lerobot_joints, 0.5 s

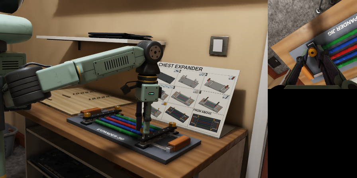R joints 113 105 -75 90 -74 105 -168, 436 -475 84, 0 0 -100, 52 85 0, 25. Torso joints 557. Base. Camera -174 -944 354, 75 64 -19, 66 -75 5
{"j1.pos": 113.3, "j2.pos": 105.2, "j3.pos": -74.6, "j4.pos": 90.2, "j5.pos": -74.5, "j6.pos": 104.8, "j7.pos": -167.7, "grip.pos": 21, "t1.pos": 556.9, "forward.pos": 0.0, "left.pos": 0.0, "turn_left.pos": 0.0}

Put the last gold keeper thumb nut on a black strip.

{"j1.pos": 113.7, "j2.pos": 104.7, "j3.pos": -74.9, "j4.pos": 90.5, "j5.pos": -74.7, "j6.pos": 104.6, "j7.pos": -167.9, "grip.pos": 13, "t1.pos": 556.6, "forward.pos": 0.0, "left.pos": 0.1, "turn_left.pos": 0.0}
